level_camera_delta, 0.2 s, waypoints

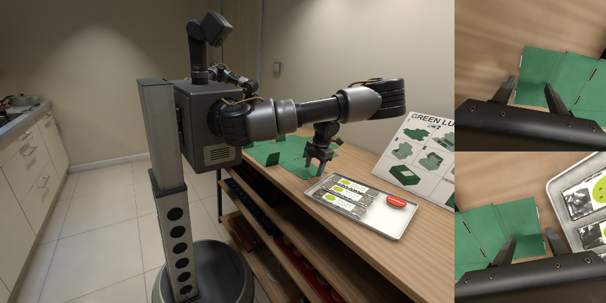R 372 471 827, -5 99 11, 41 12 -91, 60. L 157 471 1296, 5 99 -12, 41 -13 -90, 60. Base. Camera 499, -1 42 91, 100 1 0

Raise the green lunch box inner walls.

R498512501502500501500 L499512498499500498500 B500500501
